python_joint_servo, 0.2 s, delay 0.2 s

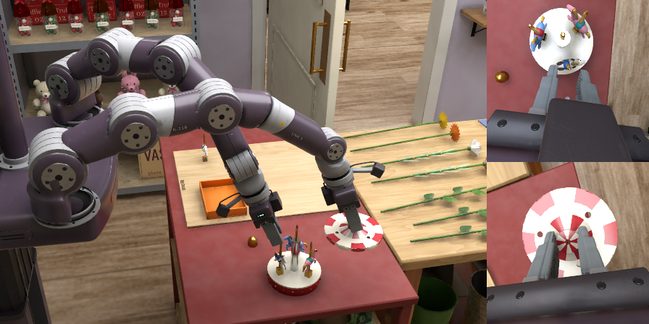R joints -6 67 6 52 -8 35 -163, 689 -141 223, 35 -4 -93, -10 -100 1, 28. L joints -35 55 18 79 -51 13 75, 517 -82 154, 37 -5 -93, -14 -99 0, 28. Torso joints 937. Base. Camera 253 -1186 1093, 14 83 -54, 99 -16 1
right.servo_j([-0.105, 1.161, 0.099, 0.915, -0.135, 0.613, -2.844])
right.gripper.move(0.028)
left.servo_j([-0.611, 0.965, 0.307, 1.373, -0.888, 0.229, 1.315])
left.gripper.move(0.028)
torso.move(0.937)
base.move(0.000, 0.000, 0.000)

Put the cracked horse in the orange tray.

right.servo_j([-0.106, 1.157, 0.100, 0.919, -0.135, 0.611, -2.843])
right.gripper.move(0.018)
left.servo_j([-0.597, 1.067, 0.299, 1.277, -0.892, 0.222, 1.307])
